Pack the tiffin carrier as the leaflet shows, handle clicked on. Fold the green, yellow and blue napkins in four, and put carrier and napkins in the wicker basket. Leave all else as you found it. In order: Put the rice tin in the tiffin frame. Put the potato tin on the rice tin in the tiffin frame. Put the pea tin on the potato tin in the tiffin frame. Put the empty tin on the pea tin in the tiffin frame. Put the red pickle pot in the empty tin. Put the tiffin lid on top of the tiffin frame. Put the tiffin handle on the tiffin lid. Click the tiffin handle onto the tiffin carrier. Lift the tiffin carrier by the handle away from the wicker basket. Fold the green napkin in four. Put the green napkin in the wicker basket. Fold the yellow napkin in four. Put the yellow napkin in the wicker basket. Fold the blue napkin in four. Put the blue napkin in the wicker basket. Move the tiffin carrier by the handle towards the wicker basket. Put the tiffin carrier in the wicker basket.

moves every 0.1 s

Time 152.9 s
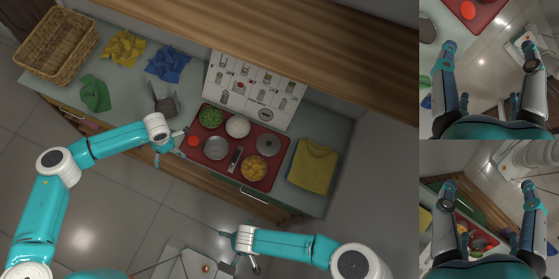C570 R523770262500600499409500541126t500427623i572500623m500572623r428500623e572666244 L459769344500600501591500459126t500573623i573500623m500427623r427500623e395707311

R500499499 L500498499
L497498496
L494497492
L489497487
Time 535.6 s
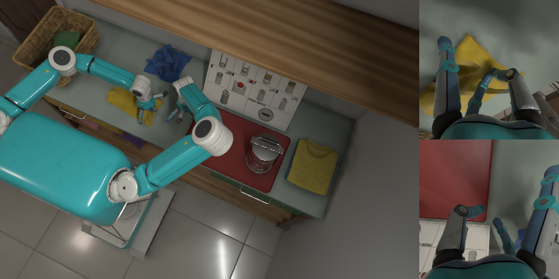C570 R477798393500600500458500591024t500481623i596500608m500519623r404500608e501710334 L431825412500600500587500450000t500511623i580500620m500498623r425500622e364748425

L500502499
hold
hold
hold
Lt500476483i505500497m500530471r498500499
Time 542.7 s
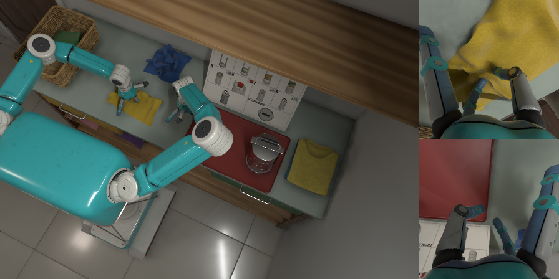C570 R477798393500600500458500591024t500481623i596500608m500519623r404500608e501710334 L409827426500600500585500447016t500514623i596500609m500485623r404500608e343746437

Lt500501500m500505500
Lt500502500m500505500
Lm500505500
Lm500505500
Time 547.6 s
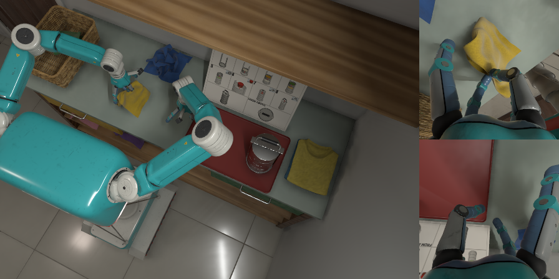C570 R477798393500600500458500591024t500481623i596500608m500519623r404500608e501711334 L408802426500600500585500448000t500510621i575500622m500497622r424500622e339731437

L499482499
L499482500
L499482500
L500483499
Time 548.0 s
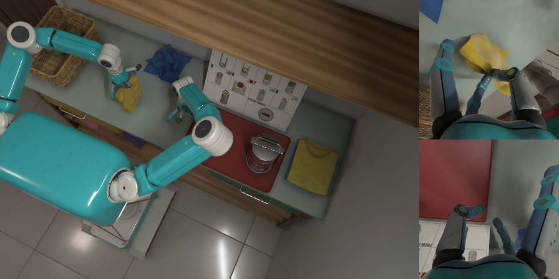C570 R477798393500600500458500591024t500481623i596500608m500519623r404500608e501711334 L408794427500600500585500448000t500510621i575500622m500497622r424500622e337728436

L500484499
L499486499
L499488499
L499491499
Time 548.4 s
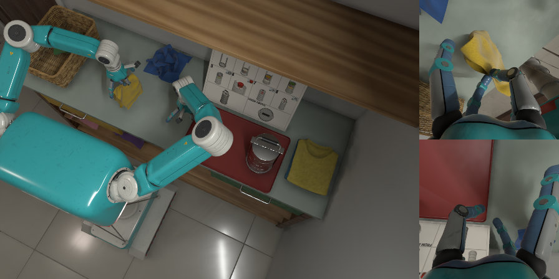C570 R477798393500600500458500591024t500481623i596500608m500519623r404500608e501711334 L408789426500600500585500448000t500510621i575500622m500497622r424500622e337725435

L499493500
L500494500
L500496499
hold
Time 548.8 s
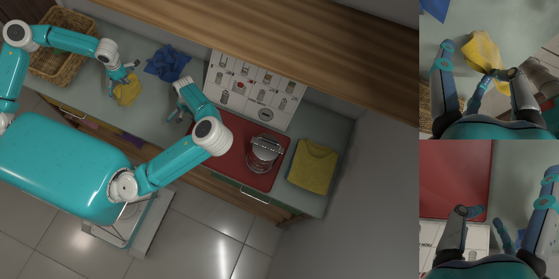C570 R477798393500600500458500591024t500481623i596500608m500519623r404500608e501711334 L408788426500600500585500448000t500510621i575500622m500497622r424500622e337724435

hold
hold
hold
hold
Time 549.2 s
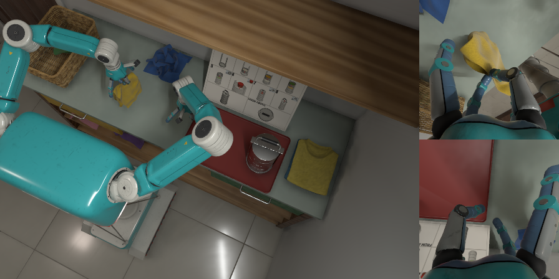C570 R477798393500600500458500591024t500481623i596500608m500519623r404500608e501711334 L408788426500600500585500448000t500510621i575500622m500497622r424500622e337724435

L496495501500502500500
L492492503500503500500
L488489505500505500500
L484486506500506500500
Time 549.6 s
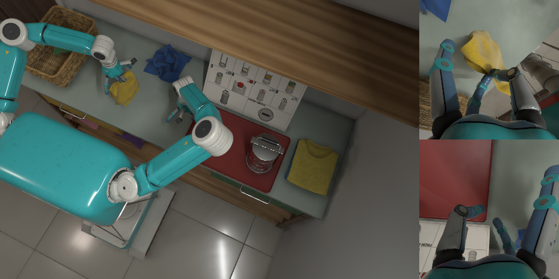C570 R477798393500600500458500591024t500481623i596500608m500519623r404500608e501711334 L404785428500600500582500443000t500510621i575500622m500497622r424500622e333723436

L480482509500507500500
L477479510500509500500e476491501
L475477510500510500500e474490500
L475478510499510500500e474491499
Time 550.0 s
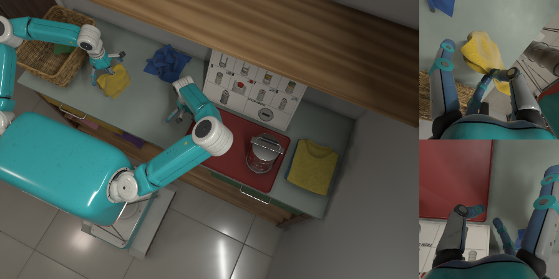C570 R477798393500600500458500591024t500481623i596500608m500519623r404500608e501710334 L394776433500600500574500432000t500510621i575500622m500497622r424500622e323720436

L475478511499509500500e476494499
L476478511500509500500
L476479511500510500500
L476480512500510500500
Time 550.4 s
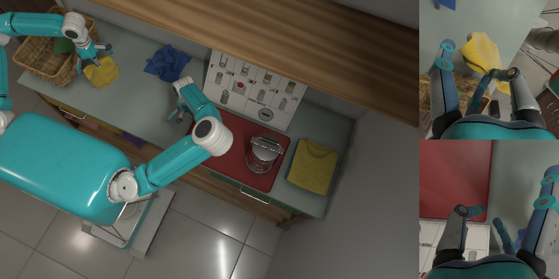C570 R477798393500600500458500591024t500481623i596500608m500519623r404500608e501710334 L384767438500600499563499422000t500510621i575500622m500497622r424500622e312718436

L476482513501510500500
L477485514502510500500
L477489515503512501500
L478492517504513500500
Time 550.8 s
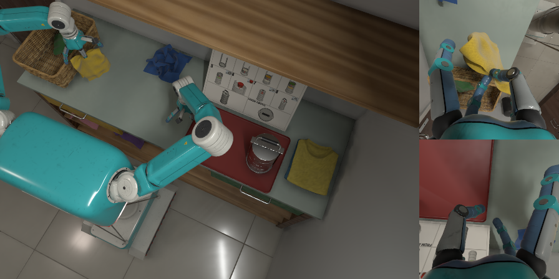C570 R477798393500600500458500591024t500481623i596500608m500519623r404500608e501710334 L374762445500600503549502413000t500510621i575500622m500497622r424500622e303717435

L478494518504513500500
L478494519504512500500
L478494519505512500500e481500495
L478495518505513500500
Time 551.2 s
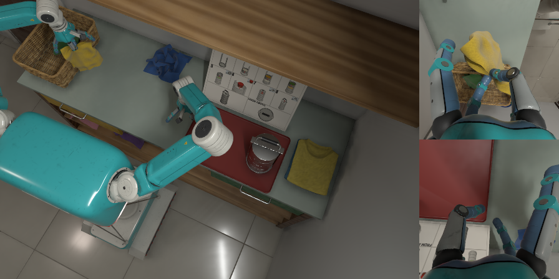C570 R477798393500600500458500591024t500481623i596500608m500519623r404500608e501710334 L364760454502600509532508405000t500510621i575500622m500497622r424500622e295718434

L478495518505513500500
L478495519504513500500
L479495519504513500500
L479495519505513500500
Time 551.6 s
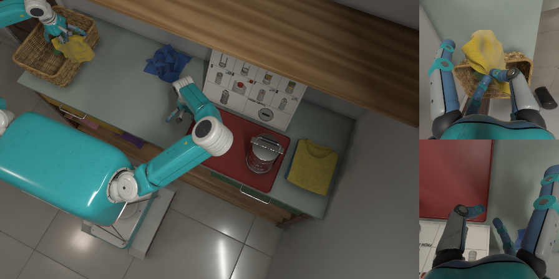C570 R477798393500600500458500591024t500481623i596500608m500519623r404500608e501710334 L355758463505599515512514402000t500510621i575500622m500497622r424500621e287720432

L478495519505513499500
L478495519505513499500
L479495520505513500500
L480496521504512500500
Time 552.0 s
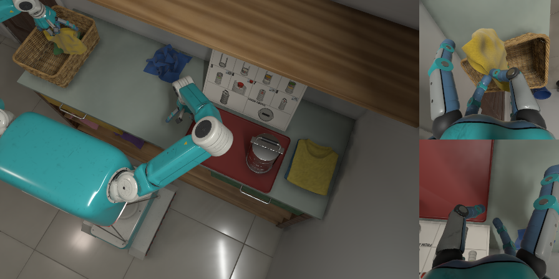C570 R477798393500600500458500591024t500481623i596500608m500519623r404500608e501710334 L346757472509597521493521403000t500510621i575500622m500497622r424500622e280722429

L481496524505510500500
L482497525506509500500
L483498527506508501500e496501498
L484498528506508501500
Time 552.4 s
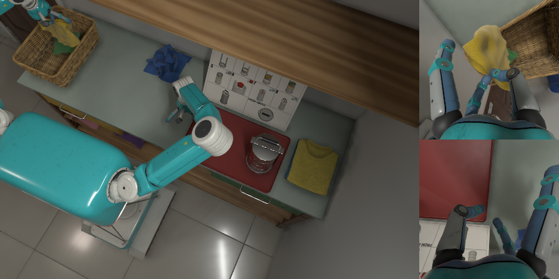C570 R477798393500600500458500591024t500481623i596500608m500519623r404500608e501711334 L339756484511596527480529406000t500510621i575500622m500497622r424500621e277724428

L484498529506508501500
L484499529506508500500
L485499529506508500500
L485499529506507501500
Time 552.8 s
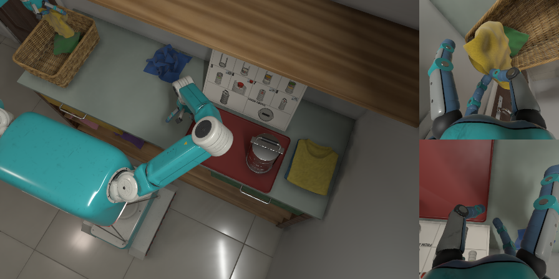C570 R477798393500600500458500591024t500481623i596500608m500519623r404500608e501711334 L332756498515593534469537412000t500510621i575500622m500497622r424500622e276725429

L488501528506507501500
L491503528506507500500
L496506527505505500500
L501510526503502500500
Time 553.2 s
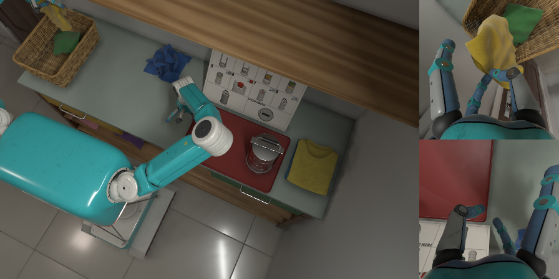C570 R477798393500600500458500591024t500481623i596500608m500519623r404500608e501710334 L330759510517591539462543418000t500510621i575500622m500497622r424500621e279728431

L507515525502500499500
L509518522502500499500
L507521517502500499500
L505524512
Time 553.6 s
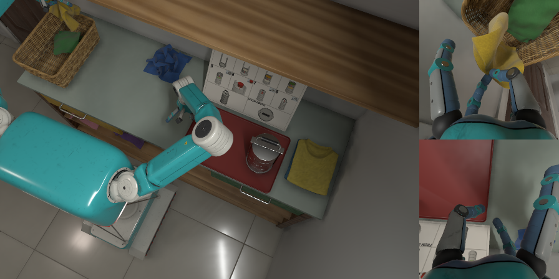C570 R477798393500600500458500591024t500481623i596500608m500519623r404500608e501710334 L333768519519589541462545419000t500510621i575500622m500497622r424500622e286733436

L503525507
L501523502
L500519500
L500516499
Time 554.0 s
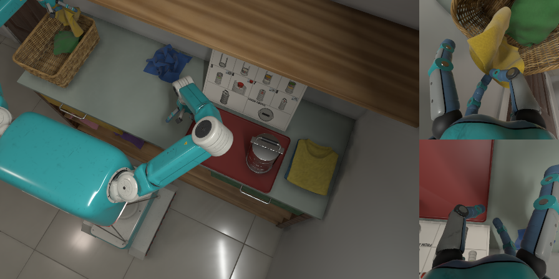C570 R477798393500600500458500591024t500481623i596500608m500519623r404500608e501711334 L334778521519589541462545419000t500510621i575500622m500497622r424500622e287737437

L500512499
L499508500
L499503500
L500500499
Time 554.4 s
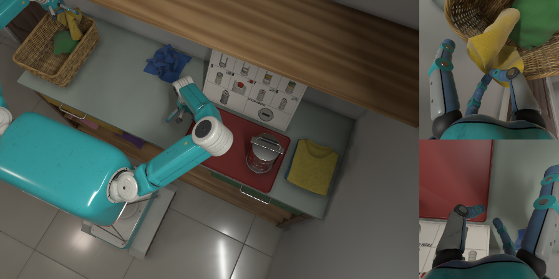C570 R477798393500600500458500591024t500481623i596500608m500519623r404500608e501711334 L334781521519589541462545419000t500510621i575500622m500497622r424500622e286739437

hold
hold
hold
hold
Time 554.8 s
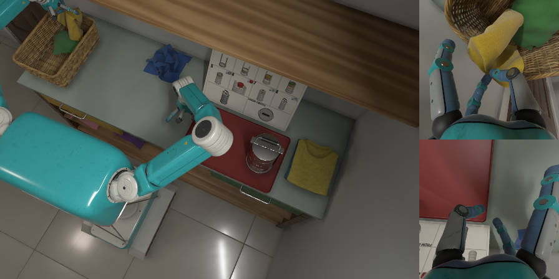C570 R477798393500600500458500591024t500481623i596500608m500519623r404500608e501711334 L334781521519589541462545419000t500510621i575500622m500497622r424500622e286739437

hold
hold
hold
hold
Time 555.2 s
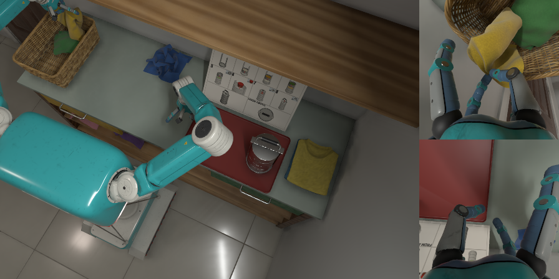C570 R477798393500600500458500591024t500481623i596500608m500519623r404500608e501711334 L334781521519589541462545419000t500510621i575500622m500497622r424500621e286739437

hold
hold
hold
hold
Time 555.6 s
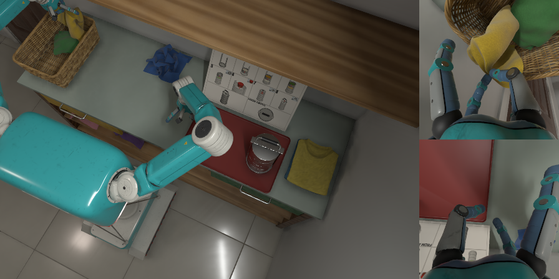C570 R477798393500600500458500591024t500481623i596500608m500519623r404500608e501711334 L334781521519589541462545419000t500510621i575500622m500497622r424500622e286739437

hold
hold
hold
hold
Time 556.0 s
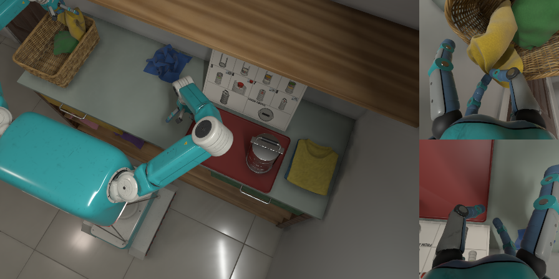C570 R477798393500600500458500591024t500481623i596500608m500519623r404500608e501711334 L334781521519589541462545419000t500510621i575500622m500497622r424500622e286739437

hold
hold
hold
hold
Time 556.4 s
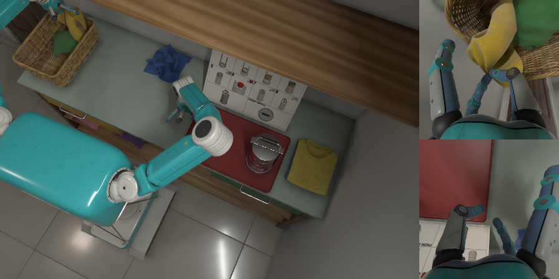C570 R477798393500600500458500591024t500481623i596500608m500519623r404500608e501711334 L334781521519589541462545419000t500510621i575500622m500497622r424500622e286739437

hold
hold
hold
hold
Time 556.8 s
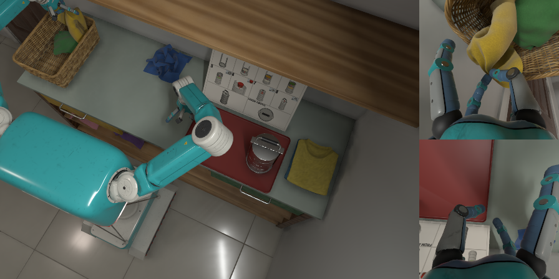C570 R477798393500600500458500591024t500481623i596500608m500519623r404500608e501711334 L334781521519589541462545419000t500510621i575500622m500497622r424500621e286739437

hold
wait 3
L500500499
L500502499
L500504499
